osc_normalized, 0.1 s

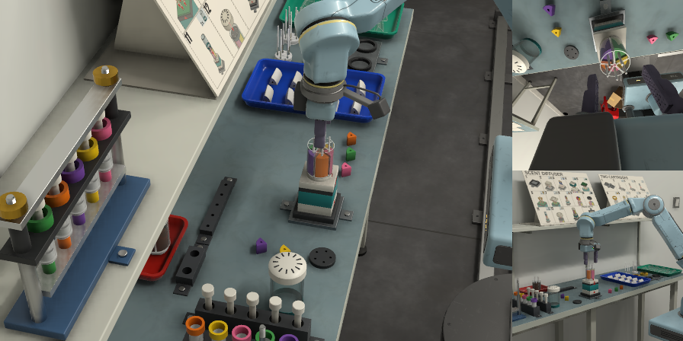R 483 320 181, 0 1 -100, 4 -100 -1, 58. Camera 310 1399 1001, 19 -75 -63, -97 -25 0

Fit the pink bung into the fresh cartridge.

[-0.013, -0.097, 0.045, 0.001, -0.002, -0.011, -0.60]
